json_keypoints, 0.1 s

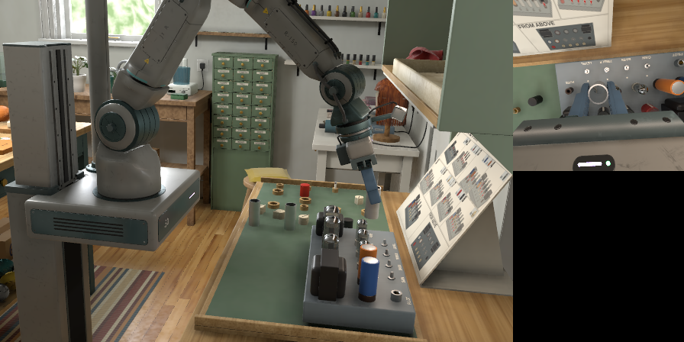R 610 -96 170, 35 1 -94, 3 -100 0, 26. Base. Camera 545 -1118 496, -16 95 -28, 98 17 4
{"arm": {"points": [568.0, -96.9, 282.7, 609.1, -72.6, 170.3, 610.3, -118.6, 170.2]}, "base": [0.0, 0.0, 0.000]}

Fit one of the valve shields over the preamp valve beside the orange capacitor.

{"arm": {"points": [560.1, -152.6, 285.4, 601.6, -141.4, 172.9, 602.1, -161.4, 172.8]}, "base": [-0.1, 0.0, 0.000]}
